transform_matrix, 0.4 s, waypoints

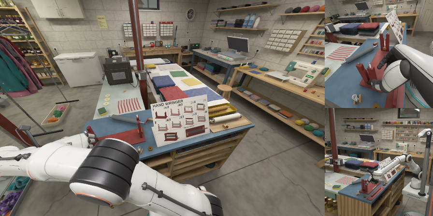R 465 514 145, 63 11 -77, 18 -98 1, 26, tips 21 33 177, 21 100 178, 9 62 105, -14 57 94, -31 55 85. Base. Camera 26 146 675, 78 -13 -62, -16 -99 0
matrix: 0.754 0.183 0.631 0.465 0.147 -0.983 0.110 0.514 0.641 0.009 -0.768 0.145; gripper: 0.026; thumb: 0.021 0.033 0.177; index: 0.021 0.100 0.178; middle: 0.009 0.062 0.105; ring: -0.014 0.057 0.094; little: -0.031 0.055 0.085
base: 0.000 0.000 0.000

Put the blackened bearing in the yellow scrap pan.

matrix: 0.758 0.149 0.636 0.465 0.115 -0.989 0.094 0.513 0.643 0.002 -0.766 0.110; gripper: 0.027; little: -0.030 0.055 0.085
